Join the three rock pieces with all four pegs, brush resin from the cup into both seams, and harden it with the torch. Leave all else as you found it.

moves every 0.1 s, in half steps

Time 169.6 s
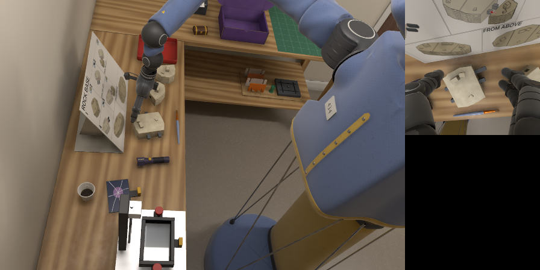C551 R491792504484599495512507599133t500421677i515577678m485576679e563656583

R512516471506452521500t500486500m500514500e516512513
R511526478507452523500t500493500i500508500m500510499e518512512
R510532481506454521500t500497500i500505500
R510534483508458519500t500498500m500503500
R508540488505472513500
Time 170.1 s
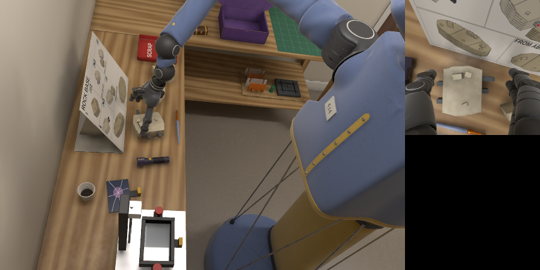C551 R493799499470595493472499596152t500409677i515589678m485589678e567660585

R504546494501486508500t500501500
R503542497500494504500t500501500
R504532498t500504500i500496500m500496500
R502514499t500512500i500488500m500488500
hold
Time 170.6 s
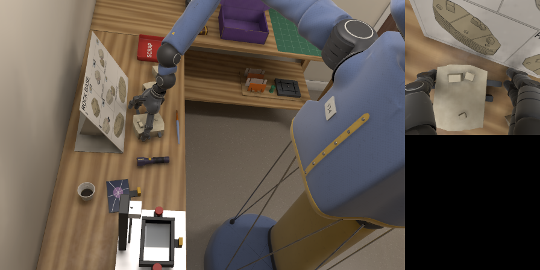C551 R493809499467594491466497594141t500417677i515581679m485581679e566665585

Rt500510499i500489499m500490499
Rt500497500i500489500m500490500
Ri500501500m500499500
Rt500505503i500498502m500496502
Rt500520504i500489502m500488503
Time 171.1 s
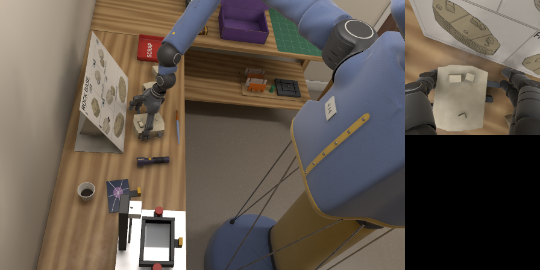C551 R493809499467594491466497594135t500417677i515574679m485575678e566665585

Rt500537502i500473501m500473502
Rt500535501i500474500m500470501
Rt500529498i500480499m500470499
R503496497t500529497i500485498m500462498
Rm500460498
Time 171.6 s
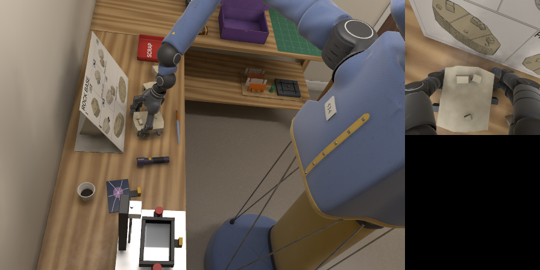C551 R493809499467594491466497594103t500434678i515550679m485571679e566665585

Rt500524498i500491499m500470500
Rt500517499i500498499m500476500
R502496499t500511500i500503499m500481500
Rt500505500i500507499m500485500
Rt500503500i500509500m500487501
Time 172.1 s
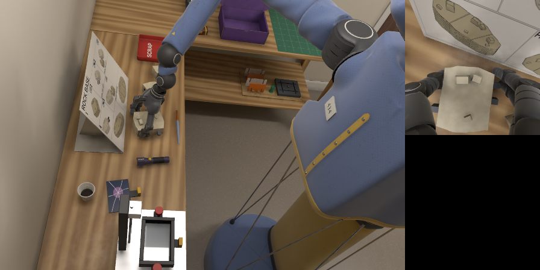C551 R493809499467594491466497594107t500433677i515554678m485571678e566665585

Rt500501500m500489501
Rt500500499i500511500m500495501
Rt500501500m500494501
Rm500494500
Rt500503501m500493501
Rt500504501
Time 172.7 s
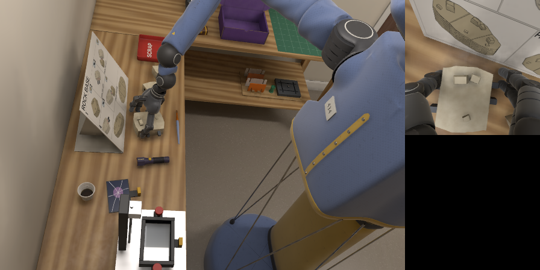C551 R493809499467594491466497594116t500429676i515566678m485569678e566665585

Rt500505501m500493501
R502496504500504500500m500492501
R502496514500514500500t500506500m500492500
R504496524500522500500m500491500
R504496531500528500500t500507500
R505494533500530500500m500491501e509500505
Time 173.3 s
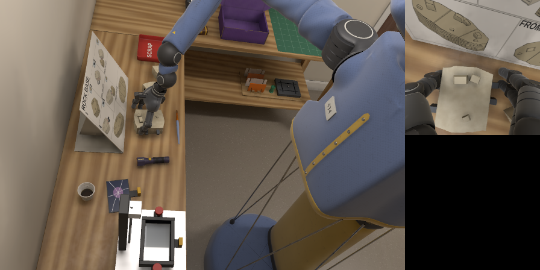C551 R493809504466594496480497598115t500430676i515566678m485569677e568666586

R504494531500528500500t500508501m500490501e507496506
R502496527501526502500e503498503
R503498523501522502500t500508501m500489501
R504496516500514500500t500509501
R503494507500506500500m500488501
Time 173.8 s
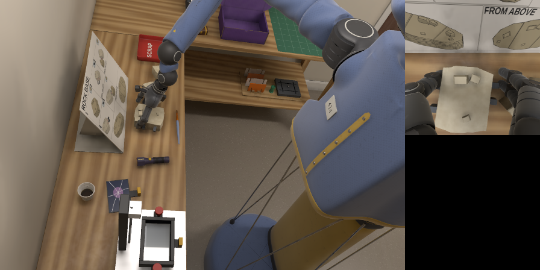C551 R494809511466594503502497600115t500430676i515566678m485569677e569665586

hold
Rt500509501m500487501
R503496497t500510501
Rt500501502i500509500m500495503
Rt500496502i500511500m500500503
Rt500494502m500501503
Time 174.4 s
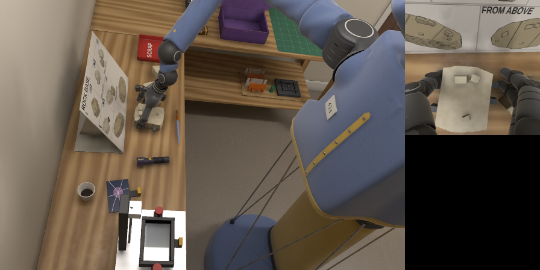C551 R494809511466594504502497600120t500429678i515573679m485570679e569665587

Rt500494500m500502501
Rt500495499m500504500
Rm500506498
Rt500498499m500506498
hold
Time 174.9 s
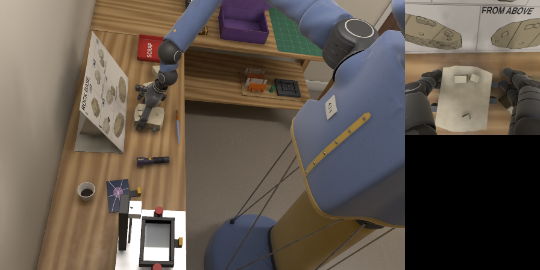C551 R494809511466594503502497600131t500422677i515577679m485575679e569665587

R502486499
R502462499
R506436508502494495500t500499500i500501500m500501500
R511416526505482487500
R517410543507472480500
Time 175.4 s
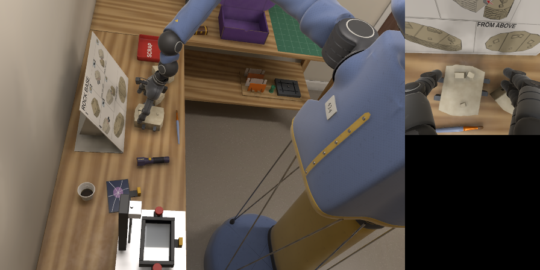C551 R495797514469595503496496600134t500421677i515577679m485578678e574660590

R522414558506466474500
R526434574506464472500e534462521
R531470591506462472500e534476519
R534504594505464474500e527490513
R531526582504468477500e514502507
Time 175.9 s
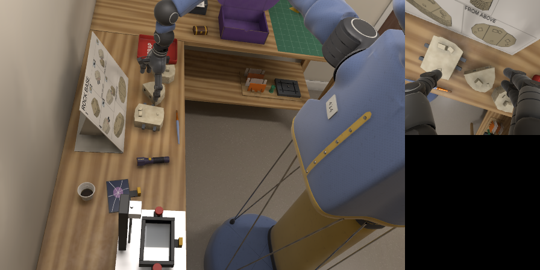C551 R502785535491600500462496592135t500421677i515578679m485578678e585652596

R524532559501476482500e494500496
R513530531502486488500e475480486
R505522513502494495500e466468481
Re480480489
hold
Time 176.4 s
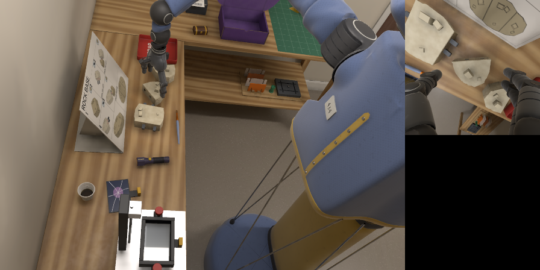C551 R505793544500600500450500587135t500421677i515578679m485578678e581647594

R504498500500500500500
hold
hold
R502518495
R502540495t500505500i500497500m500497500
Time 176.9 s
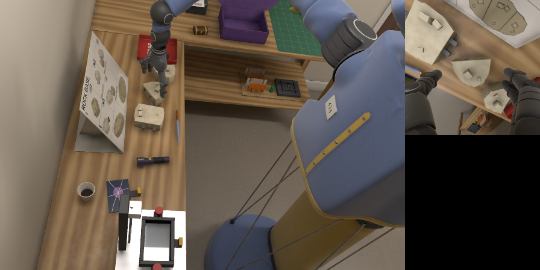C551 R506794544500600500450500587135t500421677i515578679m485578678e580648594

R503554497m500496500e472518485
R503558497t500505500i500496500m500496500e472516485
R501546497i500496500m500496500e478518488
R504532498m500496500e486514493
R504512498t500501500i500497500e491508495
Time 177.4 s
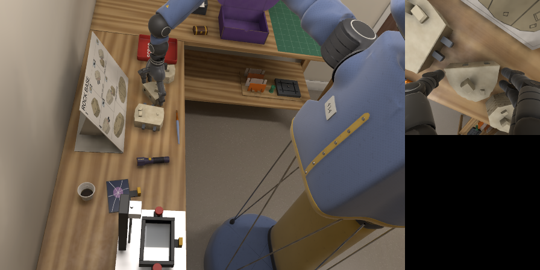C551 R506808544500600500450500587123t500427677i515572678m485572678e574652590

Rt500499500i500499500m500499500
Rt500506501i500495501m500495501
Rt500505500i500495500m500495500
Rt500511500i500490500m500489500
Rt500508499i500491499m500490499
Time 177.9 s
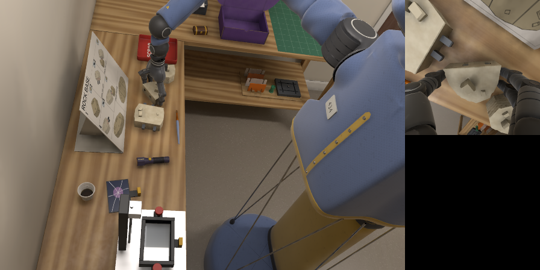C551 R506809544500600500450500587111t500433677i515566679m485566678e574652590

Rt500507499i500490499m500489499
Rt500502500i500491500m500495500
Rt500496500i500499500m500499500
Rt500504501i500496501m500495501
Rt500512501i500492500m500490500
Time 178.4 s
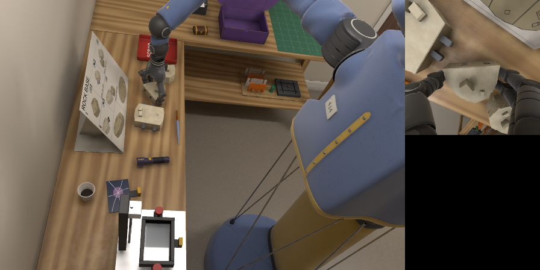C551 R506809544500600500450500587102t500434677i515560678m485558678e574652590

Rt500516500i500490500m500488500
Ri500490500
Rt500518499i500485499m500485499
Rm500484499
hold
R501494497m500485499
R501476497501502502500e515504509
R502454495499506503500e534510521
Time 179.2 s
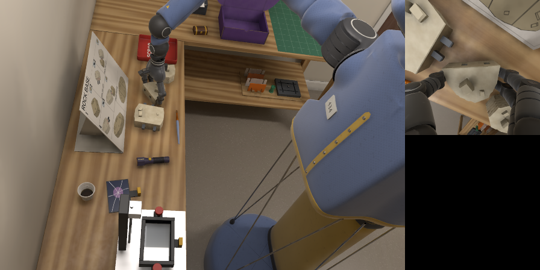C551 R505807544500600500451500587097t500437677i515558678m485556678e575652591

R504434483499520509500e554518532
R505422470498536516500e559512532
R504418462498546520500
R500420459498550522500
R500422457499552524500
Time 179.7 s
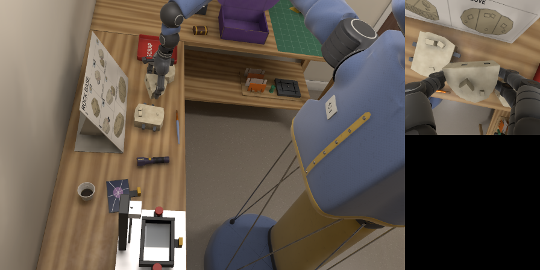C551 R505788536485599501483496598097t500437677i515558678m485556678e590653599

R500422457499552524500
R500422457496550523500
R501424454496550521500
R500434448493552520500e471480488
R498450436490552517500
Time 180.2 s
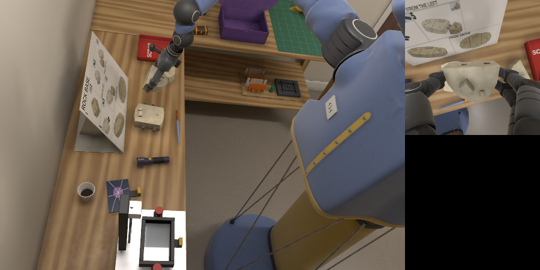C551 R505768525467594510531501595097t500437677i515558678m485556678e590650599

R496470422483550511500
R495490414477550507500
R493500410474550506500
R495506414476550504500e429498458
R498524425480552498500e423498449
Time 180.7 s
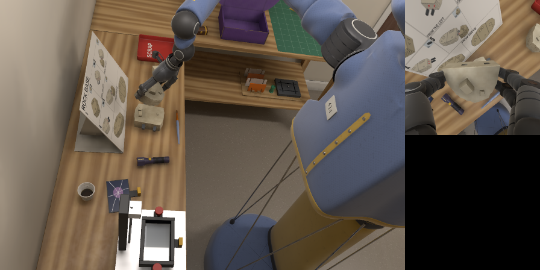C551 R503766503465593509571520568097t500437677i515558678m485556678e571647588

R497544439481552490500e428510450
R497560450483552485500e432526450
R497568456484552483500e436530450
R499574460486550482500e447538455
R497570460487550484500e454540461
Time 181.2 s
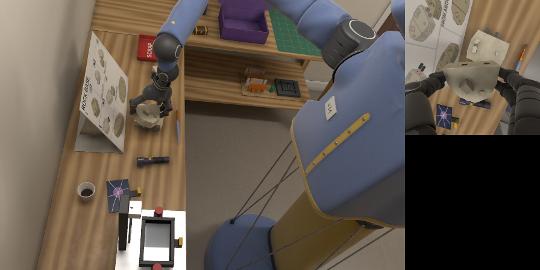C551 R501784490482598508596515523097t500437677i515558678m485556678e551653573

R497570460487552484500e461544464
R497570462487550484500e470548469
R499564466488542486500e480546478
R498556475489534489500
R500542485493520494500
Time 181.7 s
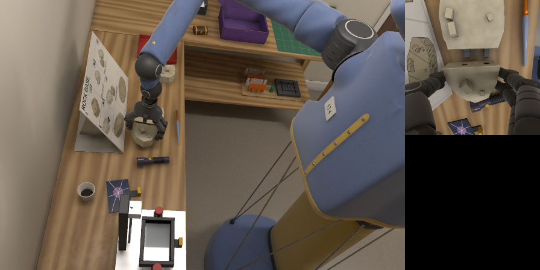C551 R500803481499600502598501480097t500437677i515558678m485556678e543664564

R502530495
R504514498
hold
hold
R501496497
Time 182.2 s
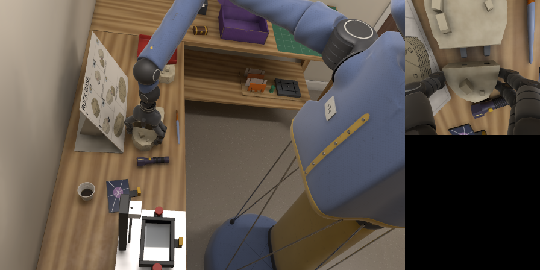C551 R500807480500600500597500477097t500437677i515558678m485556678e542667563

R502498499
R503502507500498500500
R506508515500496500500
R507506517
R506500515
